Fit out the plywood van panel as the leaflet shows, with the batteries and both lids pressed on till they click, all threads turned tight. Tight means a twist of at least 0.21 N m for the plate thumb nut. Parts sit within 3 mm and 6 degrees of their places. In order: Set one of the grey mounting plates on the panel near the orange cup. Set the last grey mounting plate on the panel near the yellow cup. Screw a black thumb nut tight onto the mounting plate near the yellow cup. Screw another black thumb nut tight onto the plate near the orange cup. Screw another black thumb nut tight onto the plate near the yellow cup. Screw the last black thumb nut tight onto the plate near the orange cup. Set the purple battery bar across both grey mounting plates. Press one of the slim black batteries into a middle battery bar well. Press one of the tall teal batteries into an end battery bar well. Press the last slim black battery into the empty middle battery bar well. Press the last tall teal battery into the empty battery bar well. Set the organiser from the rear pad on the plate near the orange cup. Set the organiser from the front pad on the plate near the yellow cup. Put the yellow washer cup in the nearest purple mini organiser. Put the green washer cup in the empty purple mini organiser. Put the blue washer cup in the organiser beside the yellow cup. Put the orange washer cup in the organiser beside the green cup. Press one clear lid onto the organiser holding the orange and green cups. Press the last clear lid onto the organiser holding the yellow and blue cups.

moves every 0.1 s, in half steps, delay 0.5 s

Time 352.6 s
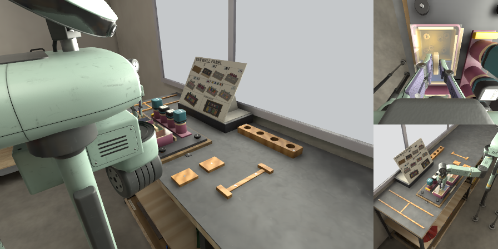C524 R428604520500600500584500555024e404564435

R501474497
R503444492500500500540
R506420473500500500540
R510414452500500500540
R513418438500500500540
R514428431498500501540
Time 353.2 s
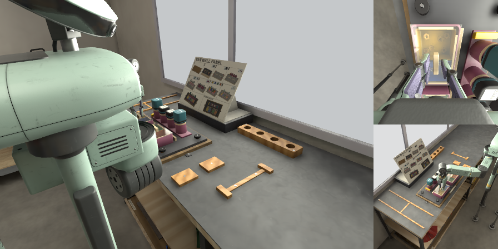C524 R428602520500600500584500555026e404563435

R513444434498500501540
R511456439497500499540
R510468452499500498534
R507478465
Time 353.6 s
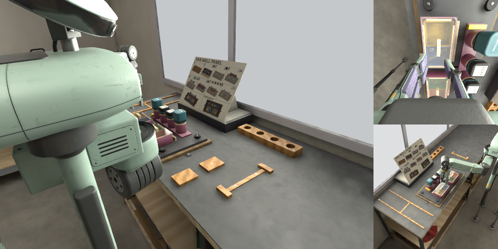C524 R430584511500600501584500555048e402554430

R505490481
hold
R500500500
hold
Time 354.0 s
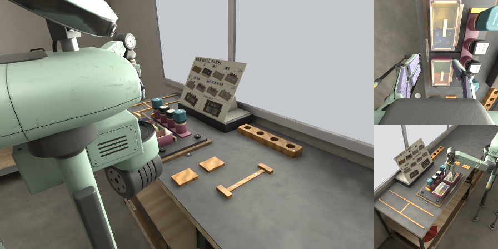C524 R433574498500600501584500555084e397549423

hold
hold
hold
hold
